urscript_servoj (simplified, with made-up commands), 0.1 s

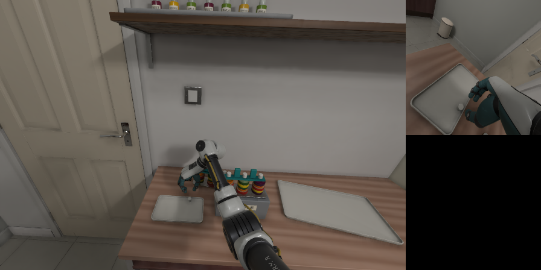R joints 51 21 69 52 -102 -60, 598 -300 75, 0 0 -100, 43 90 0, 25, tips 15 27 124, 24 67 125, 6 67 126, -10 40 66, -22 39 60. Torso joints 292. Base. Camera 112 -52 622, 76 -48 -44, -52 -86 4
servoj([0.8978, 0.3616, 1.2075, 0.9030, -1.7796, -1.0509])
rq_move(189)
set_thumb([0.015, 0.027, 0.124])
set_index([0.024, 0.067, 0.125])
set_middle([0.006, 0.067, 0.126])
set_ring([-0.010, 0.040, 0.066])
set_little([-0.022, 0.039, 0.060])
set_torso([0.292])
set_base([0.000, 0.000, 0.0000])

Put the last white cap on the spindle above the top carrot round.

servoj([0.8955, 0.3435, 1.1487, 0.8956, -1.7697, -1.1412])
set_thumb([0.015, 0.027, 0.125])
set_ring([-0.010, 0.040, 0.065])
set_little([-0.021, 0.039, 0.060])
